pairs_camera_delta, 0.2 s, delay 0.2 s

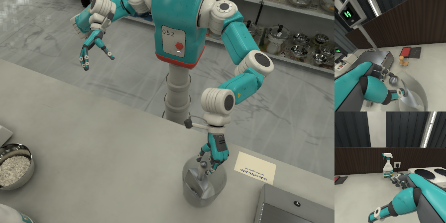R -191 -140 693, 41 91 11, -83 42 -38, 63, tips 10 -8 81, 14 69 82, 3 70 83, -8 70 80, -19 69 68. L 90 133 601, -39 70 60, -47 -71 52, 18, tips 11 -11 83, 10 -47 83, 4 -30 42, -6 -29 37, -15 -27 34. Camera 775, 0 -59 -80

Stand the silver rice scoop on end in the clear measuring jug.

R: position x=+0 y=+0 z=+0 rotation rx=+0.0 ry=+0.0 rz=+0.0 | L: position x=+9 y=-24 z=-19 grip=+30 thumb thumb_x=-1 thumb_y=+20 thumb_z=-1 index index_x=+0 index_y=-22 index_z=-1 middle middle_x=+0 middle_y=+0 middle_z=+5 ring ring_x=+0 ring_y=+1 ring_z=+4 little little_x=+0 little_y=+1 little_z=+4
